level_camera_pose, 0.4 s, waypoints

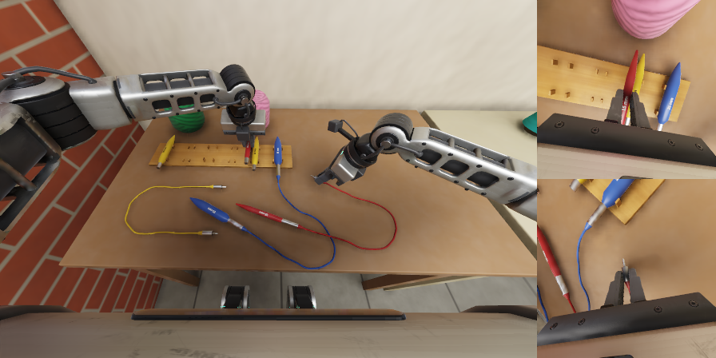R 151 413 302, -39 91 16, 57 9 82, 11. L -63 387 420, 1 97 25, 100 0 -3, 13. Base. Head 0 54. Camera 452, 0 81 59, 100 0 0
R538603326461591516557509582011 L484597355501597525600500497013 B500500500 E500500

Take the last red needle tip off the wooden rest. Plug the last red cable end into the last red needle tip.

R537603322464590523578516561000 L503598352501597525600500497000
